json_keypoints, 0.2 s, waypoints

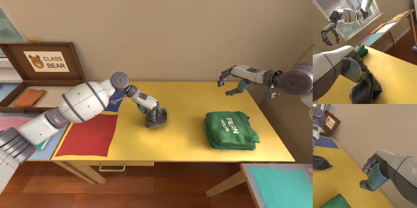R 681 -330 1009, 30 17 -94, 82 46 35, 32, tips 21 32 154, 30 84 155, 6 84 154. L 616 17 856, -8 -26 -96, 28 92 -27, 0, tips 17 -50 153, 30 -61 154, 5 -60 154. Base. Head 0 48. Camera 203 0 1423, 67 0 -74, 0 -100 0
{"right": {"points": [644.5, -350.7, 1121.9, 659.4, -342.2, 1000.3, 701.8, -318.0, 1018.3], "thumb": [20.9, 31.6, 153.6], "index": [30.0, 83.9, 154.9], "middle": [5.9, 84.1, 154.5]}, "left": {"points": [625.5, 48.2, 971.3, 618.8, 26.0, 853.1, 613.2, 7.6, 858.6], "thumb": [17.1, -49.6, 152.6], "index": [30.3, -60.7, 154.3], "middle": [5.4, -59.8, 154.1]}, "base": [0.0, 0.0, 0.000], "head": [0.002, 0.837]}

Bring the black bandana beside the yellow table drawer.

{"right": {"points": [643.6, -350.4, 1121.5, 658.5, -342.0, 999.9, 701.0, -317.9, 1017.9], "middle": [5.8, 84.3, 155.2]}, "left": {"points": [572.0, 53.9, 942.6, 568.0, 36.3, 823.5, 563.9, 17.2, 828.2], "thumb": [22.9, -63.2, 148.2], "index": [29.1, -50.2, 150.2], "middle": [6.1, -55.0, 151.6]}, "base": [-0.3, 0.7, 0.000], "head": [0.004, 0.837]}
